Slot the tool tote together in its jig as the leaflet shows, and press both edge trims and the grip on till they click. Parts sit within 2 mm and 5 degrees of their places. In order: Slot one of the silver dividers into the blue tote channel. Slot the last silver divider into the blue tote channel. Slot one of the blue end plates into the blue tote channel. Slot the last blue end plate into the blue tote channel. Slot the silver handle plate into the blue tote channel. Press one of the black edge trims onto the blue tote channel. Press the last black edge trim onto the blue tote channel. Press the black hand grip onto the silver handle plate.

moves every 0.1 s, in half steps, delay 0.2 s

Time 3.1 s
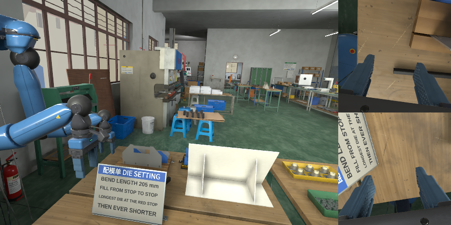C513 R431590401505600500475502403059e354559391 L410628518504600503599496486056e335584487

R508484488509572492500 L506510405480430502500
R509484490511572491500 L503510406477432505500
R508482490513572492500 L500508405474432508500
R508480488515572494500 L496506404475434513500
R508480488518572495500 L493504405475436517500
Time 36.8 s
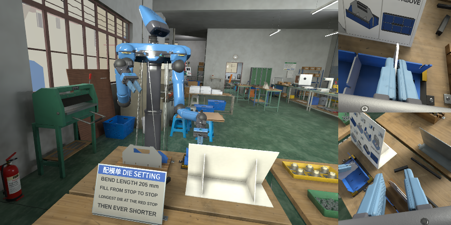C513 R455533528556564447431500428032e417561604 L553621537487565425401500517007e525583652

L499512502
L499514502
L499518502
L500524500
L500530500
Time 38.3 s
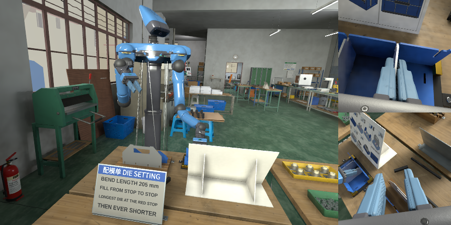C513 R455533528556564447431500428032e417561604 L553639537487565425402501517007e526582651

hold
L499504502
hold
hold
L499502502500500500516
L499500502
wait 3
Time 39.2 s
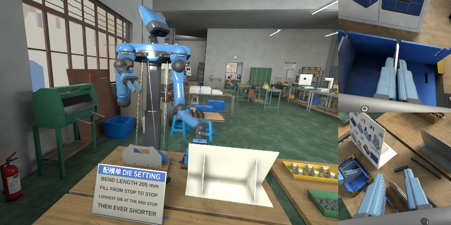C513 R455533528556564447431500428032e417561604 L553640537488565425402501517007e526582650

hold
hold
R486500498500502500500 L499480502
R468500494500506500500 L499458504500502500509
R444498490500512500500 L485438506500510500500
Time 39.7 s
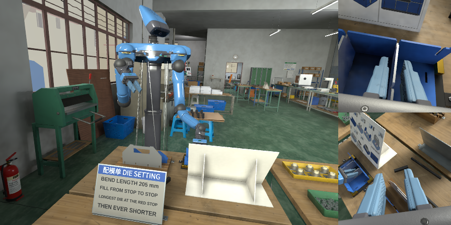C513 R455533528556564447431500428032e417561604 L553641537487565425402501517023e526582650

R423498485500516500500 L468426506500518500500
R411500483500518500500 L453438503500528500500
R407502482500520500500 L441460500500534500500
R411500481500520500500 L438474497500538500500
R420500482499518502500 L436480496500538500500
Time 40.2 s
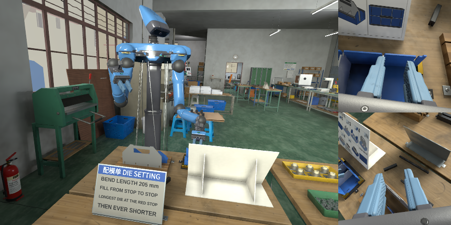C513 R441533525550564441424500435032e410562604 L549626538480565427404501527032e525583653

R441500487499512502500 L438484497501538503500
R462500494500508500500 L440486497501538503500
R480498498 L437486498500538500500
L437486498500538500500
L439486499500538500500
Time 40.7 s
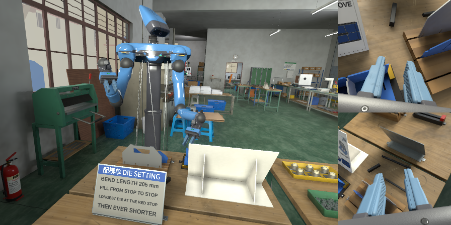C513 R420533521541564435415500447032e402561604 L531620538456565438419501559032e527582647

L442486498500536500500
L440486497501536503500
L441486500501538503500
L441486500500538500500
L441486500500538500500
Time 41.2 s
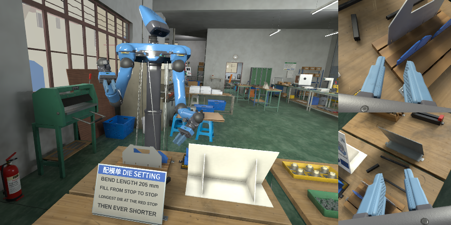C513 R419533521540564434415500448032e402561604 L514616537438566458444501583032e527579637

L442486502500538500500
L442486502500536500500
L443486500499536502500
L443486500501538503500
L445486501502536501500
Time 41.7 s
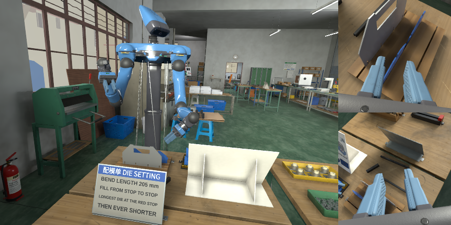C513 R419533521540564434415500448032e402561604 L496613537426565485481501598032e526574625

L449486500500534500500
L462490500500526500500
L475492500500518500500
L487496502
hold
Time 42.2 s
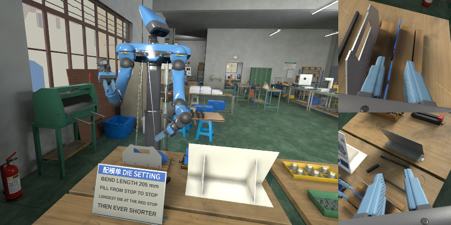C513 R419533521540564434415500448032e402561604 L482609537424565510513500599032e522565611

L501500503500500500500
hold
hold
hold
L501500498
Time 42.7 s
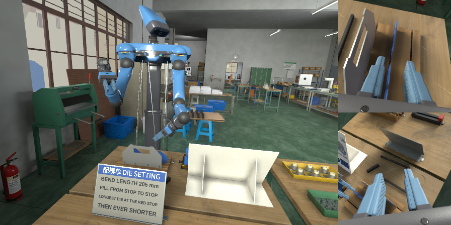C513 R419533521540564434415500448032e402561604 L481609537425565513517500599032e521564609

hold
hold
L500500500
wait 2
R500504500 L500504500
R500518500e500518500 L500518500e500518500
R500534500e501536498 L499534502e499538502
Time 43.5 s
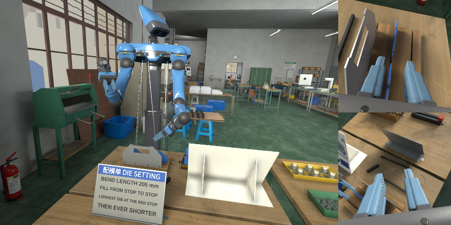C513 R419533521540564434415500448032e402561604 L481609537425565513517500599032e521564609

R500544500e500544500 L499544502e499546502
R500546500e501544503 L500546500e500542500
R500542500e502542501 L500542500e500540500
R500528500e500534494 L500528500e500538500
R499512502 L500512500
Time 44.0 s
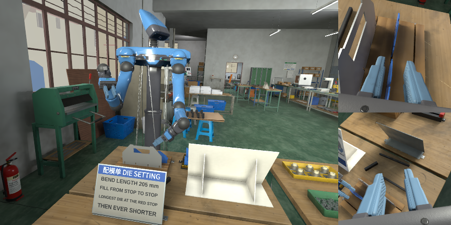C513 R419543521540564434415500448032e402570605 L481619537425565513517500599032e521573609

hold
hold
L501500503
hold
L500502500
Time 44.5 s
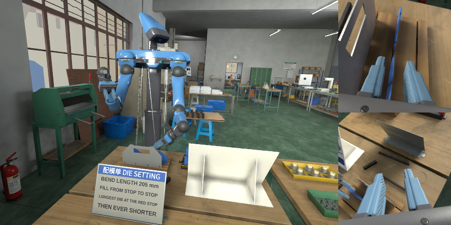C513 R419546521540564434415500448032e402575604 L481623537425565513517500599032e521577609

L498506499
L496512501
L492524504
L490532505
L489536503
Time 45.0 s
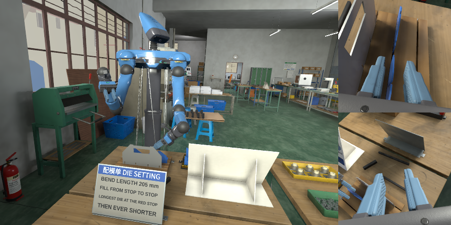C513 R419546521540564434415500448032e402575604 L480624537425565513517500599032e521577609

L489536503
L491526501
L494516500
hold
hold
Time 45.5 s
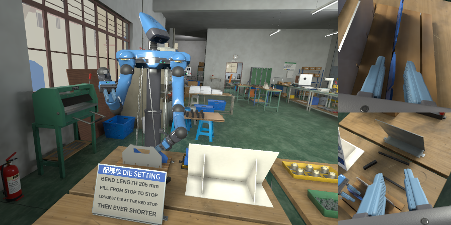C513 R419546521540564434415500448032e402575604 L478633538425565513517500599032e520576608

L499500502500500500468
hold
L500500500
hold
hold
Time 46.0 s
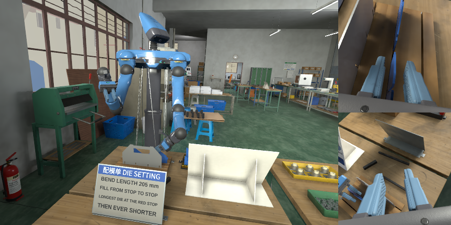C513 R419546521540564434415500448032e402575604 L477634538425565513517500599032e520576608

hold
hold
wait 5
L501498503
hold
hold
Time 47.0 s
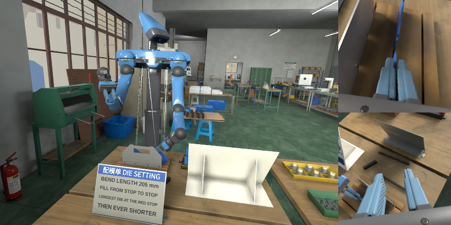C513 R419546521540564434415500448032e402575604 L477634538425565513517500599007e520576608

hold
L500482500
L500464500
L508440501500496500500
L519424500500492500500
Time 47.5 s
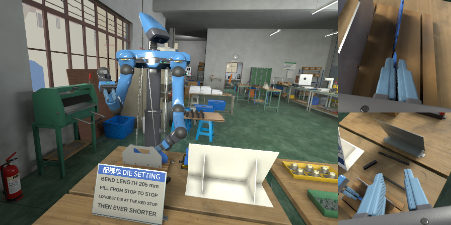C513 R419546521540564434415500448032e402575604 L477631538425565513517500599007e520577608

L545426498500482500500
L569440495500472500500
L582462495500466500500
L586482494500464500500
L589492493500464500500
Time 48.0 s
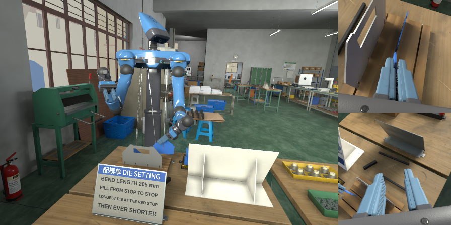C513 R418546521540564434415500448032e402575604 L489614537424565500500500600007e524582615

L587494493500466500500
L587494493500464500500
L589494493500464500500
L589494493501464498500
L588496495501464498500
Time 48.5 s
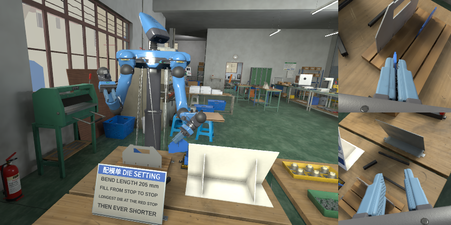C513 R419546521540564434415500448032e402575604 L513612535429565474466500594007e531586625

L590496494500464500500
L590494494500464500500
L590494496500464500500
L590494496500464500500
L590494494500464500500
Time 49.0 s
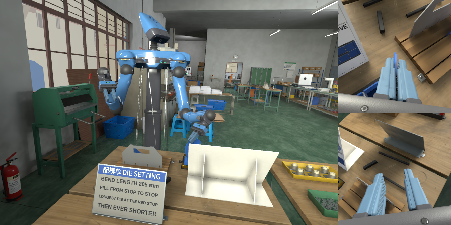C513 R419546521540564434415500448032e402575604 L538611533442565452436500577007e536588630

L592494494498464499500
L592494496498464499500
L592494496500464500500
L592496496500464500500
L591498498500464500500
